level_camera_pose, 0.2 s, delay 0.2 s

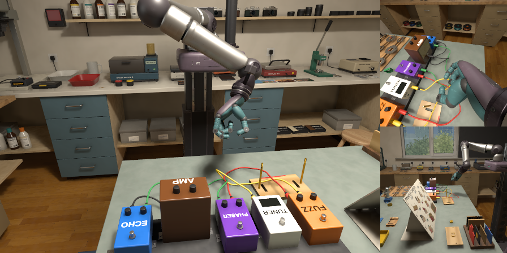R 128 335 653, 23 78 -58, -97 21 -10, 12, tips 18 28 106, 17 66 108, 6 44 74, -10 40 66, -21 39 59. Base. Camera 499, -1 41 91, 100 1 0
R532584413523578442403521490012t500500500i500500500m500500500r500500500l500500500 B500500500

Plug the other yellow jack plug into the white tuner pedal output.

done
